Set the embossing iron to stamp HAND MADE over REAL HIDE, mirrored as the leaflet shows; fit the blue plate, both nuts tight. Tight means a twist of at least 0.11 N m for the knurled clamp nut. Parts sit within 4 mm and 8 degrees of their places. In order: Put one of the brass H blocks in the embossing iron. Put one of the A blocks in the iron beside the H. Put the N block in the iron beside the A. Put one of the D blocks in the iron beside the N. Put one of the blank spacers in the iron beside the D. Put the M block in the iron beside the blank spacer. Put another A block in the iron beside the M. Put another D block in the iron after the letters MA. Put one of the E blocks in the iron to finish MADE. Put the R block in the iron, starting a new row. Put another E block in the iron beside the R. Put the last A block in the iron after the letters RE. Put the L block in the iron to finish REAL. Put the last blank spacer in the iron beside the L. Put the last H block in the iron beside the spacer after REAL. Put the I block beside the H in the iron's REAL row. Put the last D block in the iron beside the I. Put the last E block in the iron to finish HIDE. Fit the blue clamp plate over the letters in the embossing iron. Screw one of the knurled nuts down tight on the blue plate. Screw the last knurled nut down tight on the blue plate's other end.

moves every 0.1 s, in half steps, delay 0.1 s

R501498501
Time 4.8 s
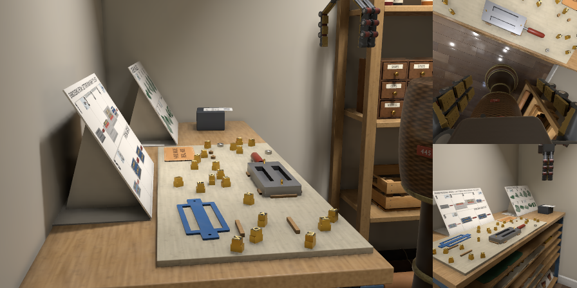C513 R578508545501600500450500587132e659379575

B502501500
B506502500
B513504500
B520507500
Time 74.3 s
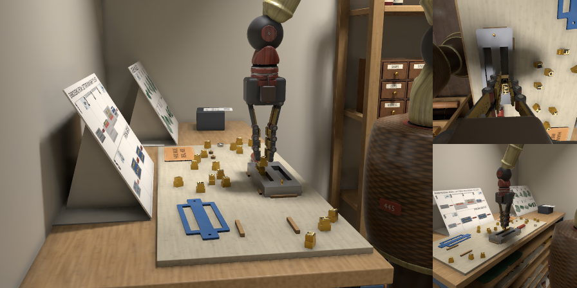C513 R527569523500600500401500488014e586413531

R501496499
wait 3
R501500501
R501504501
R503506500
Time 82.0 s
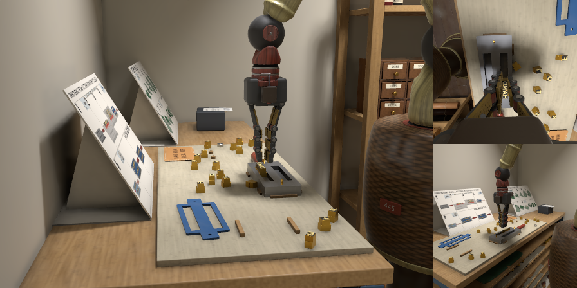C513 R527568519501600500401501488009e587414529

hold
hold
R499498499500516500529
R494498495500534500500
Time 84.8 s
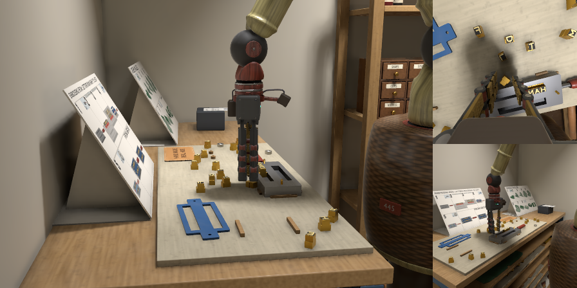C513 R517577513501600500512499599034e576421525

R501514501
R503512500500500500487
R503506500
hold
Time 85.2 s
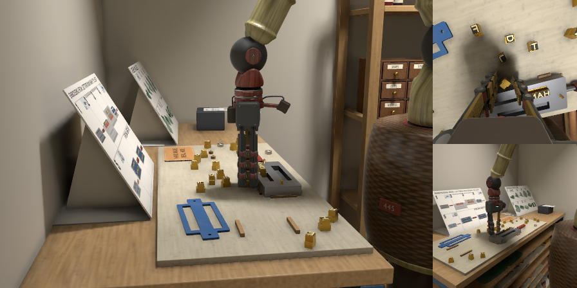C513 R517580513501600500512499599034e574424524

hold
hold
hold
hold
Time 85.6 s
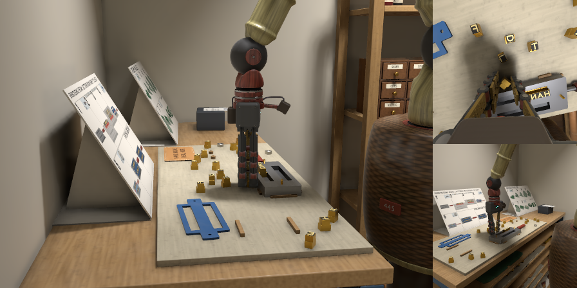C513 R517581513501600500512499599026e574424524

hold
R500494500500500500493
R497484500500500500504
R493472496499502501500
R489470476499506501500
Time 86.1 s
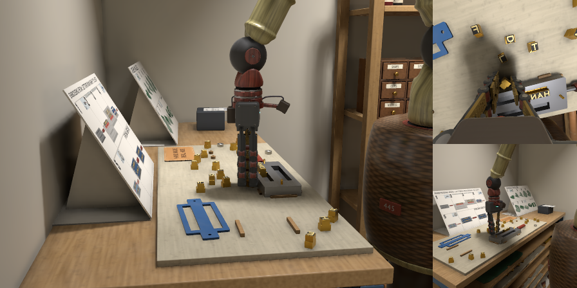C513 R517580513501600500512499599026e574423524

R488476454500512500500
R484486431501518501500
R483496421501520501500
R484504431499518501500
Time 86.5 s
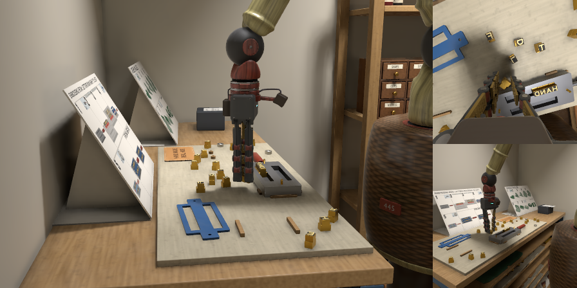C513 R514575505500600501520499598025e576422520

R488508448499514501500
R495514473
R498514493499502501500
R503514503
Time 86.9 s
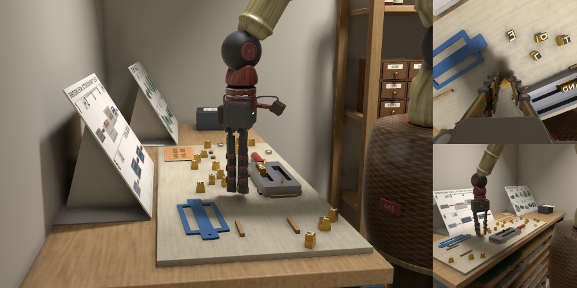C513 R511578493500600502530499596025e573426514

R503508503499500501514
R501504501500500500509
R501498501
hold
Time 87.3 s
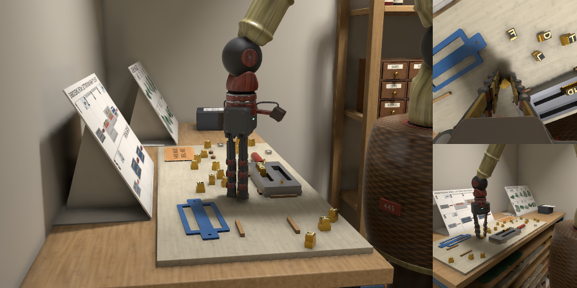C513 R511580493499600501530499595025e572427514

hold
hold
R501494501
R501480501
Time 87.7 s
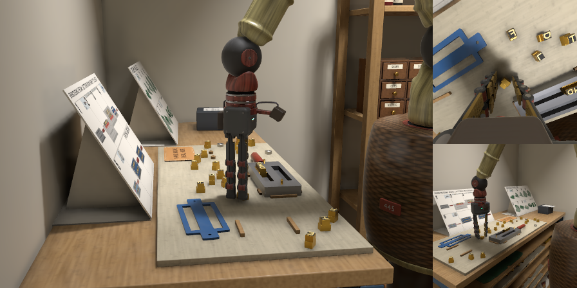C513 R511580493500600501530499595035e572427514

R503464500500506500500
R507460498499540501500
R513464498499576501500
R510470498497598500500
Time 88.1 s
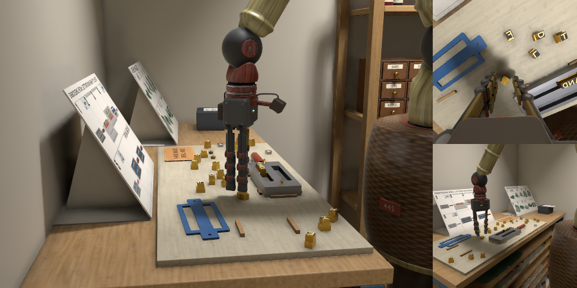C513 R512575493499600501540500591035e575424515

R506474500499598499500
R503484500499564499500
R503492500500524500500
R501498501500504500500
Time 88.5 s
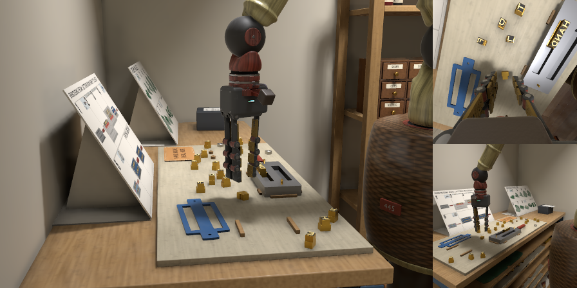C513 R513570493499600500586500551035e578421515

R501496501
R503498500501500501497
R510502493517496508500
R516506482532492516500
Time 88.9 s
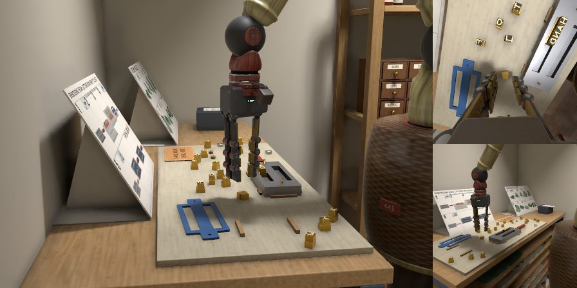C513 R513570493499600501587500549035e579421515

R519508474539490522507
R517512475539492522500
R507520490525494515500
R496530504
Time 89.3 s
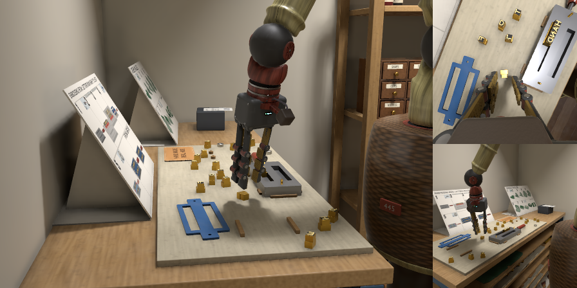C513 R516572489485596525584499554032e582423504

R492530514
R496524513499500501500
R499514507500500503500
R502508504501500501484
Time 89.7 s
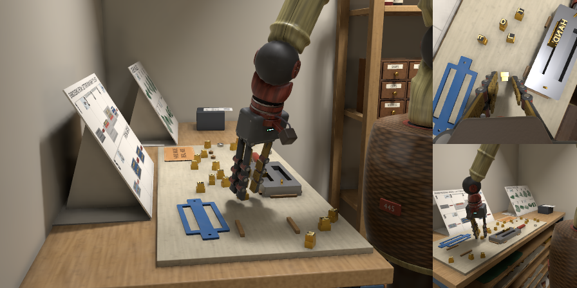C513 R515579490482594528584499555032e580427501

hold
hold
hold
hold
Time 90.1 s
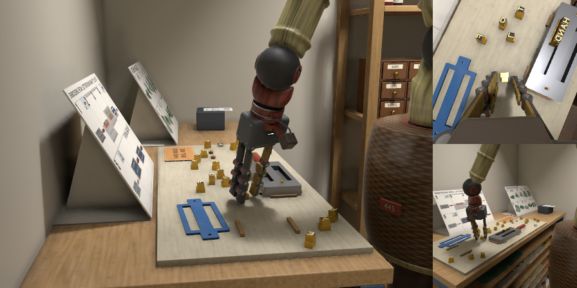C513 R515580490482594529584499555031e579429501

hold
R500498503500500500493
hold
R500494503
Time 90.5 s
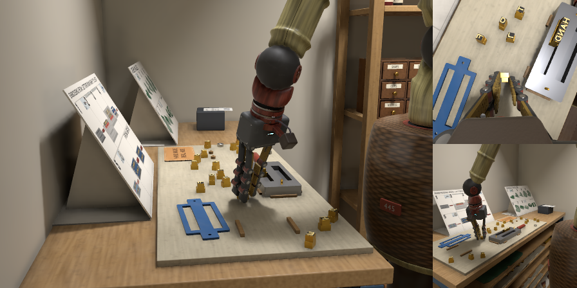C513 R515580490482594529584499555019e579429501

R500474503
R502452504496500499500
R502444507481500488500
R498452511464500477500
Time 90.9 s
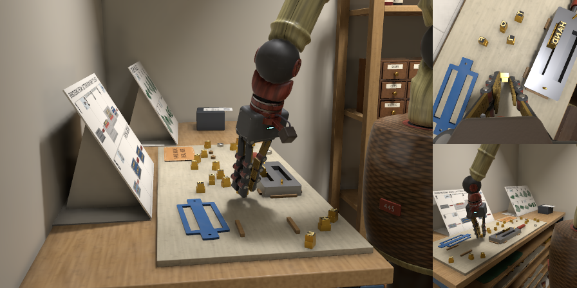C513 R515576490482594528584499555019e581426503

R492470514455500472500
R489488515453500471500
R492498512453500471500
R492500509452500469500
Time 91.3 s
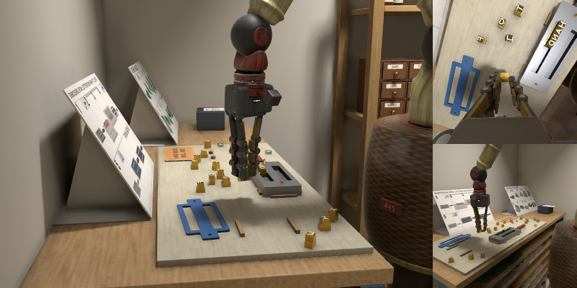C513 R514569492500600501583499555019e579421515

R493500510452502469500
R495500512452502472500
R496502510452500472500
R498502509452500472500
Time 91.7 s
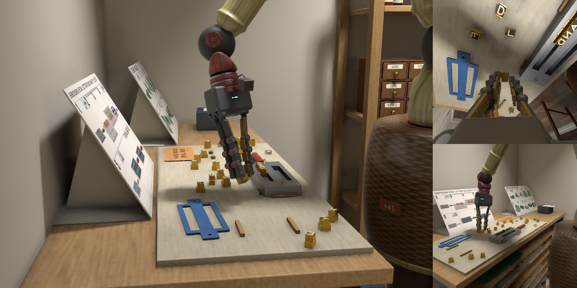C513 R512570494522592469584499555019e567427526

R496504507452500469500
R497508506455500472500
R500522503470502483500
R504534501
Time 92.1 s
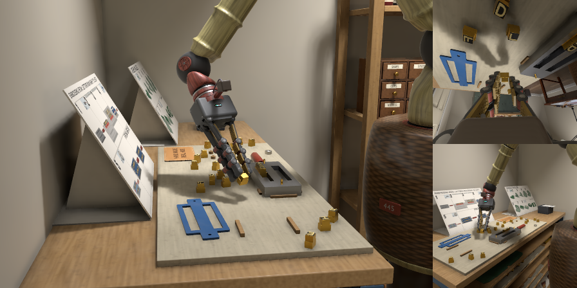C513 R511571495540571442583499556019e553442536

R507532498
R506522497
R501508499
hold
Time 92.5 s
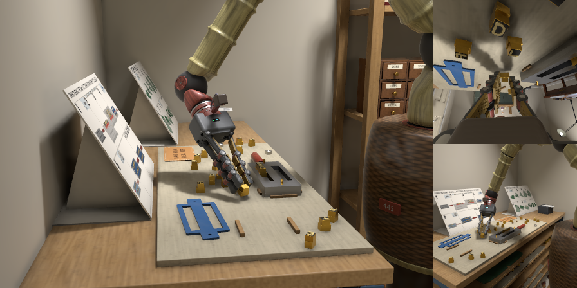C513 R511577496541567438584500555019e549448538

R501498501
hold
hold
R504498496500498500500
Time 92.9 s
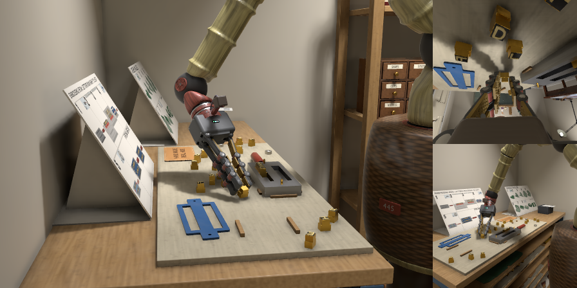C513 R511578496541567438584500555019e548449538

R504500493
R503504494
R503504497
R503496500
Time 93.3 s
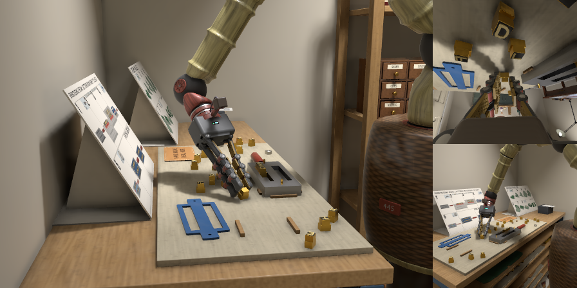C513 R511579495542566438583499556019e548450538

hold
hold
hold
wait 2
R503496500500500500514
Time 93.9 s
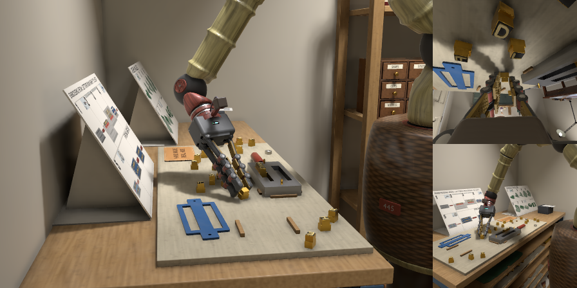C513 R511578495542567438583499555019e548449538

R503496500500500500513
hold
hold
hold
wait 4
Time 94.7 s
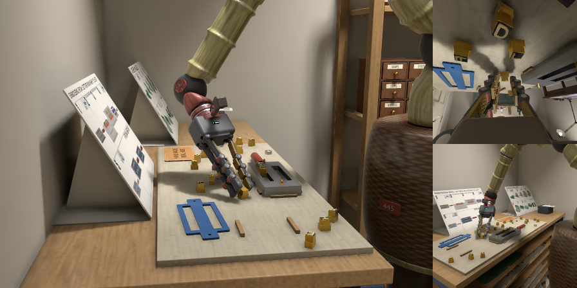C513 R511578495542567438583499555027e548449538

hold
hold
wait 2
R496480510499500501500
R490456523499500501494
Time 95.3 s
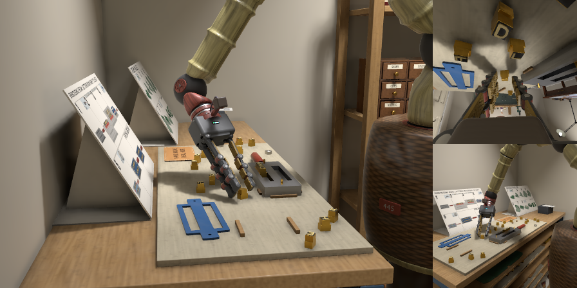C513 R511578495542566438583499555032e548449538

R490444520513500509500
R500454503532500521500
R511466485545500528504
R513474482551500530500
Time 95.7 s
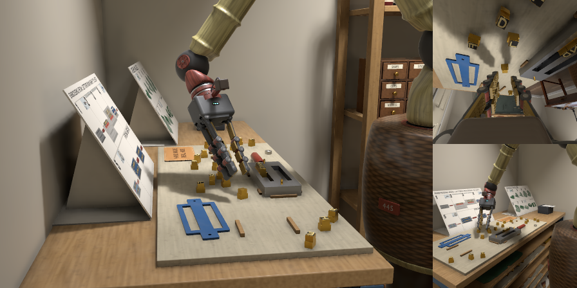C513 R510569498534578447584501555026e555439537

R511484485551500530500
R508494488549500532500
R509506487549498532500
R509510484548498531500
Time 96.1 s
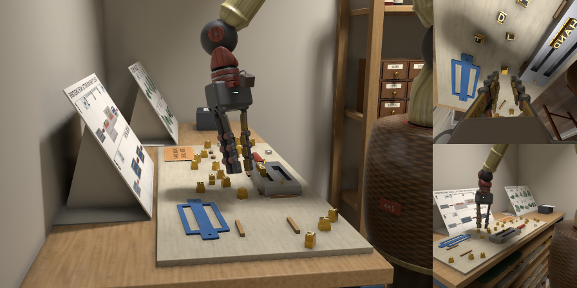C513 R512568495514597479584500555026e571424525

R508508486534500523500
R505504491516500512500
hold
R502498504
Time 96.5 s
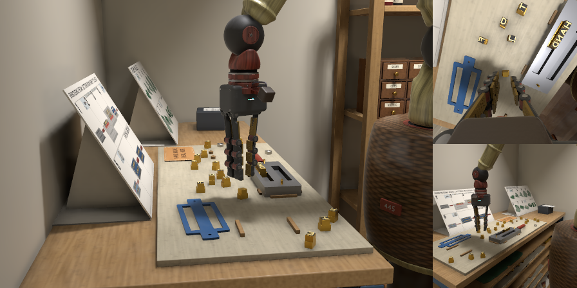C513 R513570493500600499583501555026e578421516

hold
hold
R503524503501498499500
R502548504503494497500
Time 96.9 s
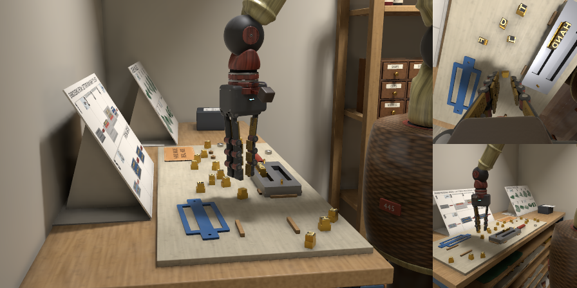C513 R513570493500600499583501555026e578421516

R503546503
R500524500501498501485
hold
hold
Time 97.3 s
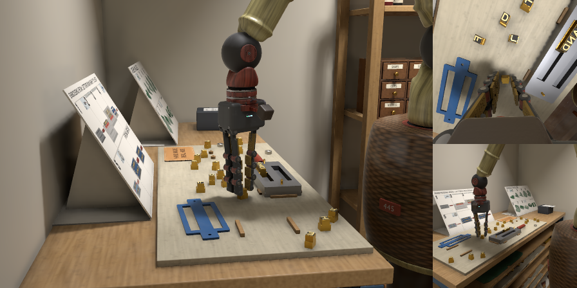C513 R513578493501600501582499558026e573426514

hold
R501498501
hold
hold
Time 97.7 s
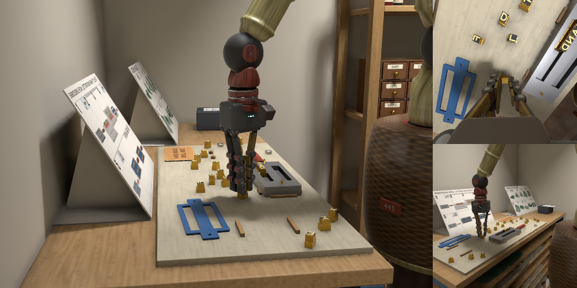C513 R513578493501600500582499558014e573426514

hold
R501494501500500500495
R501478501
R502460504500502500500
R509446517499508501500
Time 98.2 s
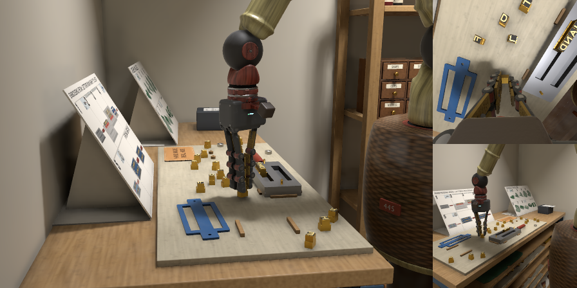C513 R513576493501600501582499557014e574425514

R520442532500516500500
R535456559500530500500
R546474580501542499500
R552492591499548499500
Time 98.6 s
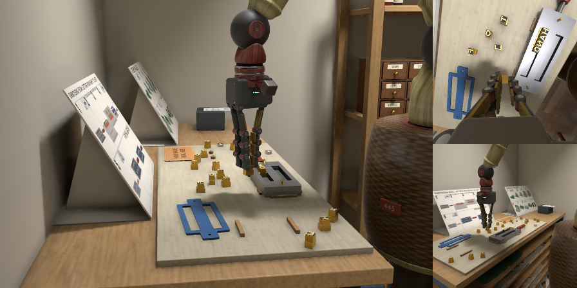C513 R518566502500600500590500544014e582418520

R548500587501548499500
R538508568501536499500
R524512541501522499500
R511508518503510500500
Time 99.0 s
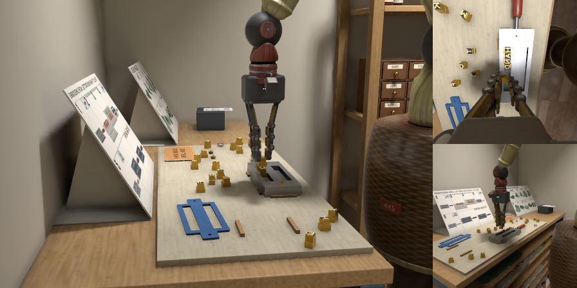C513 R526567518501600499599499515014e588414528

R506502505503504500500
hold
hold
R504498501
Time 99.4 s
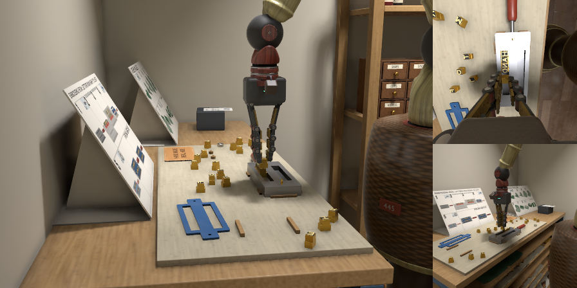C513 R527568520501600500599499512014e587414529

R506500500
R506504500
R503506500499500501500
R501508501
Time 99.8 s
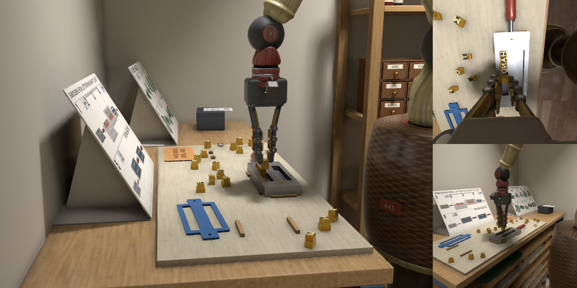C513 R527569520501600500599499512014e587414529

R501508501
R503506503
R503506503
R502506504
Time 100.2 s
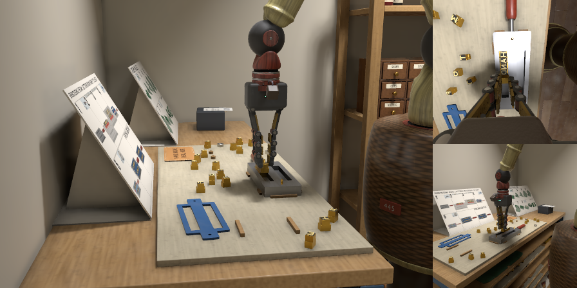C513 R527571520501600500599500512014e586415529

R500506503
R500508503
R501512501
R501498501
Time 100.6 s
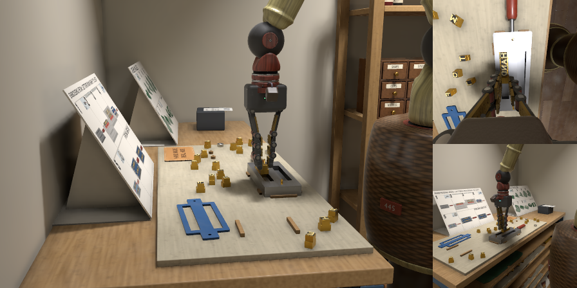C513 R527572520500600499599500512014e585416529

hold
hold
hold
hold
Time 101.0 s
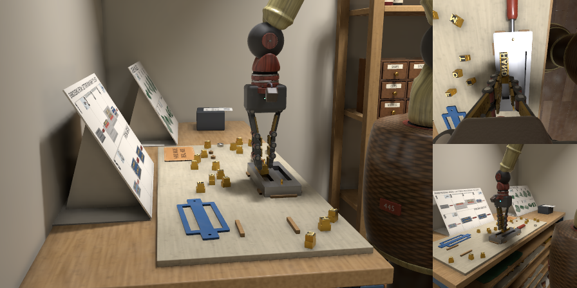C513 R527572520500600499599500512014e585416529

hold
R503490503
R503486503
hold
R501494501
